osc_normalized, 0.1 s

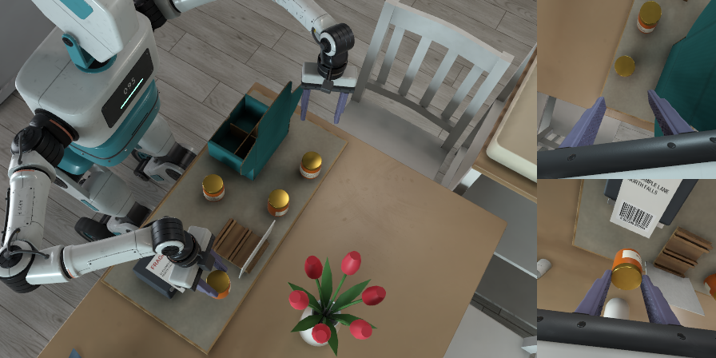R 548 -294 146, 33 6 -94, -16 99 0, 53. L 584 200 197, 4 -17 -99, -92 -39 3, 76. Base. Camera 767 -545 1428, -16 38 -91, 89 45 3

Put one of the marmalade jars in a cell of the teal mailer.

[-0.003, 0.001, 0.067, 0.000, 0.000, 0.000, 0.33, 0.036, -0.104, -0.093, -0.012, -0.007, -0.093, -0.19, 0.000, 0.000, 0.000]
